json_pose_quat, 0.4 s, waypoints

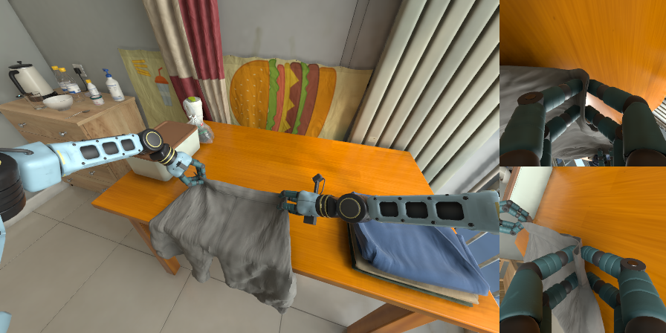R 535 -40 81, 44 70 -56, 28 -70 -66, 0, tips 19 -10 129, 19 4 127, -19 8 129, -19 -8 128. L 610 265 81, 28 -47 -84, 74 -44 50, 0, tips 18 9 129, 19 -7 128, -19 -9 130, -19 7 129. Base. Head 8 40. Camera 138 12 558, 76 11 -64, 14 -99 0
{"right": {"position": [0.535, -0.040, 0.081], "rotation": [0.386, -0.882, -0.040, -0.266], "gripper": 0.000, "thumb": [0.019, -0.010, 0.129], "index": [0.019, 0.004, 0.127], "middle": [-0.019, 0.008, 0.129], "ring": [-0.019, -0.008, 0.128]}, "left": {"position": [0.610, 0.265, 0.081], "rotation": [0.286, 0.849, 0.444, 0.018], "gripper": 0.000, "thumb": [0.018, 0.009, 0.129], "index": [0.019, -0.007, 0.128], "middle": [-0.019, -0.009, 0.130], "ring": [-0.019, 0.007, 0.129]}, "base": [0.000, 0.000, 0.000], "head": [0.138, 0.698]}

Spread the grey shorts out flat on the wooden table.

{"right": {"thumb": [0.019, 0.008, 0.119], "index": [0.019, -0.018, 0.113], "middle": [-0.019, -0.018, 0.112], "ring": [-0.019, 0.019, 0.111]}, "left": {"position": [0.610, 0.266, 0.081], "thumb": [0.019, -0.008, 0.120], "index": [0.019, 0.019, 0.112], "middle": [-0.019, 0.019, 0.112], "ring": [-0.019, -0.019, 0.112]}}
